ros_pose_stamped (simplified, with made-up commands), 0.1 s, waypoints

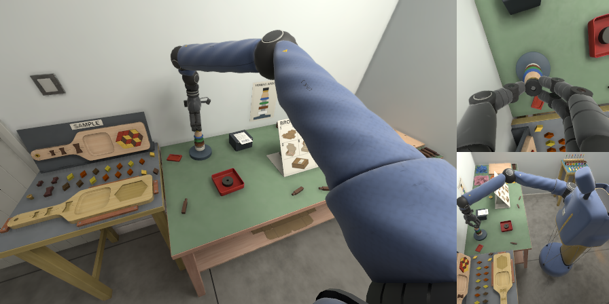R 1001 -115 193, 0 0 -100, -98 20 0, 22, tips 0 -25 176, 15 20 177, -15 20 177. Base. Head -17 39. Camera 141 -30 700, 74 -23 -63, -30 -95 0
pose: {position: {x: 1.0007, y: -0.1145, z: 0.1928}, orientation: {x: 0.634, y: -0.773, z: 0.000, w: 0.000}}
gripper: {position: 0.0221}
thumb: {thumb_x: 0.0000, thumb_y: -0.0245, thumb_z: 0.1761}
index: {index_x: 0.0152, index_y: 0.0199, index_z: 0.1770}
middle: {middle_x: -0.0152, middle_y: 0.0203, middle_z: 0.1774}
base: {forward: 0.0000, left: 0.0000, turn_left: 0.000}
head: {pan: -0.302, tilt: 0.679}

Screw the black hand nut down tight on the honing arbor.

pose: {position: {x: 0.9998, y: -0.1148, z: 0.1868}, orientation: {x: 0.564, y: -0.826, z: 0.004, w: -0.002}}
gripper: {position: 0.0075}
thumb: {thumb_x: 0.0000, thumb_y: -0.0042, thumb_z: 0.1685}
index: {index_x: 0.0152, index_y: 0.0064, index_z: 0.1725}
middle: {middle_x: -0.0152, middle_y: 0.0046, middle_z: 0.1720}
base: {forward: 0.0000, left: 0.0000, turn_left: -0.001}
head: {pan: -0.304, tilt: 0.662}
